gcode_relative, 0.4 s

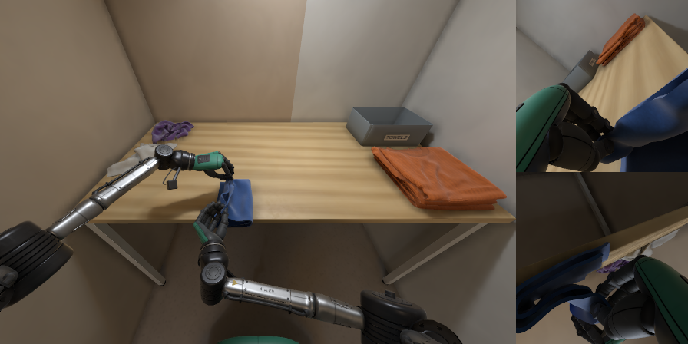R 468 106 61, 95 -30 10, 31 79 -52, 0, tips 20 48 121, 22 62 127, 4 48 123, -13 48 122, -28 50 109. L 608 110 69, 23 -44 -87, -12 87 -48, 0, tips 14 -38 124, 22 -54 127, 3 -52 126, -13 -47 122, -27 -49 109. Base. Head 0 34. Camera 141 0 507, 75 0 -66, 0 -100 0

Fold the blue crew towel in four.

T1 G91 G1 X0.0 Y0.7 Z-1.5 A-0.2 B0.1 C-0.2 S0.0
T2 G91 G1 X0.1 Y1.0 Z-0.9
